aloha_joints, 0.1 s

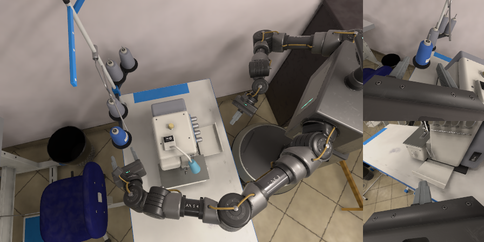R joints 65 -1 -77 116 -56 -40 -85, 358 208 144, 15 80 -59, 99 -16 4, 0. L joints 110 69 -118 55 -21 48 -101, 664 621 299, 76 -49 -42, -54 -84 0, 70. Torso joints 670. Camera 353 683 1205, 19 -31 -93, -86 -51 -1
[1.927, 1.210, -2.067, 0.967, -0.372, 0.836, -1.766, 0.64, 1.126, -0.010, -1.347, 2.021, -0.969, -0.702, -1.487, 0.00, 0.670]

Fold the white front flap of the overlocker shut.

[1.927, 1.210, -2.066, 0.968, -0.372, 0.836, -1.766, 0.64, 1.025, -0.042, -1.423, 1.920, -0.887, -0.792, -1.568, 0.00, 0.670]
